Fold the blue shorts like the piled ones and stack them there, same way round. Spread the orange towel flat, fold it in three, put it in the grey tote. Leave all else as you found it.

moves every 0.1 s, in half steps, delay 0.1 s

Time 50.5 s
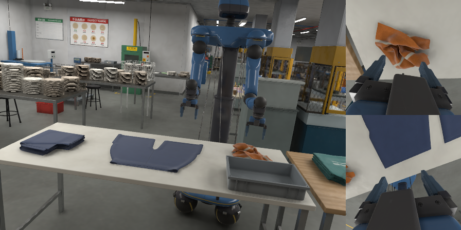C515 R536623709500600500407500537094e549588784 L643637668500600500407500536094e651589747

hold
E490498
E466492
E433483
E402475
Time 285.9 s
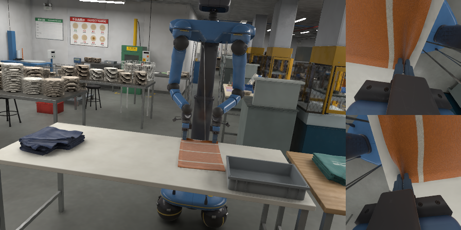C515 R534670729500600499492499400006e506585800 L589670724500600499508501600007e636584783

R500470502496500501500 L500476500
R498466502496500501500 L500470498496500501500
R498462500496500501500 L500468498494500501500
R498462500496500501500 L500468498
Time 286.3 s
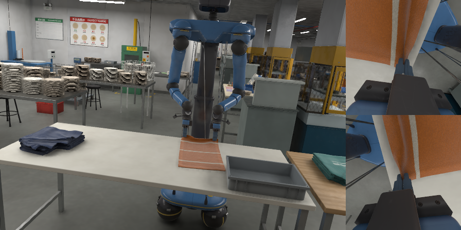C515 R534664730500600497492497400006e505584803 L589665724500600497508503600005e638584785

R500462500496500501500 L500466498496500501500
R500462500496500501500 L500464498
R498462500 L502466498496500499500
R498460500496500501500 L502466498496500499500
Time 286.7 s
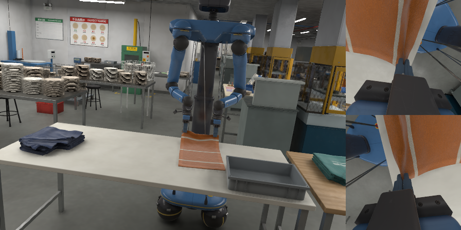C515 R534656730499600493492493401006e503583806 L589658723499600494508506599005e640583787

R500460500 L500466498496502501500
R500462500498500500500 L500466498496500501500
R498462498498500500500 L499464496
R498462498 L499464496
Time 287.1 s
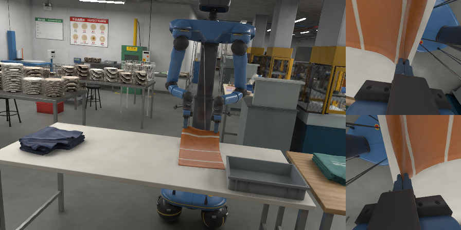C515 R533647730499600491492491401006e502582808 L589650723499600491508509599004e642582788

R500462498 L499466496
R500462498 L500466498
R499464496 L500466498
R499466496502500500500 L500470498502502500500
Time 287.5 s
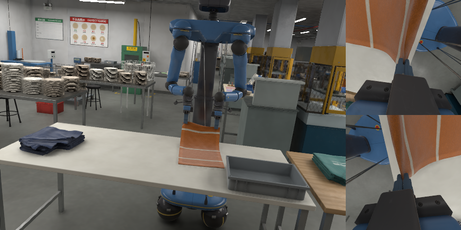C515 R533638729499600491492491401006e502582808 L589642722499600491508509599004e642582788

R497470496 L500472498
R497476496 L500478498
R499482496 L500482498
R502488498 L500488498
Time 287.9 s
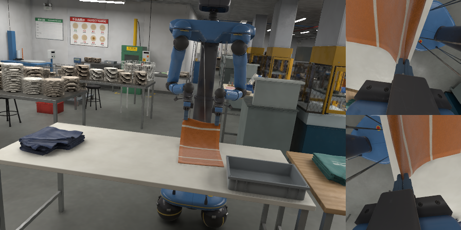C515 R533631728499600492492492401006e504583806 L589636722499600492509508599004e641582788

R500492500 L500494498
hold
L500498500
hold
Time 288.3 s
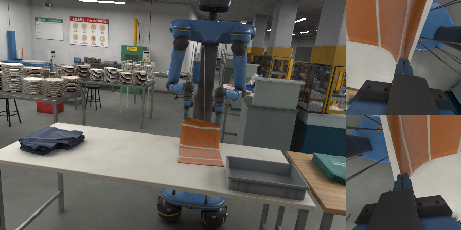C515 R533630728499600492492492401006e504583806 L589634722499600492509508599004e641582787

hold
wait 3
R500500498 L500502498
R499502496
R497504492502500500500 L499504494500498500500
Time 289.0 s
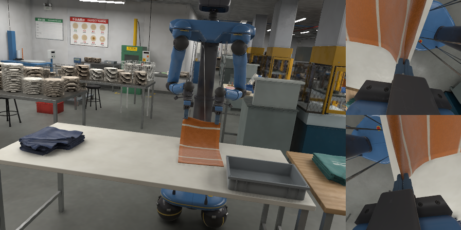C515 R533630728499600492492492401006e504583806 L589635721499600492509508599004e640582787

R496508488 L497506492502498500500
R496510484504500501500 L496508488
R495512481504498501500 L496512484504500499500
R495514479504498499500 L493514483504498499500
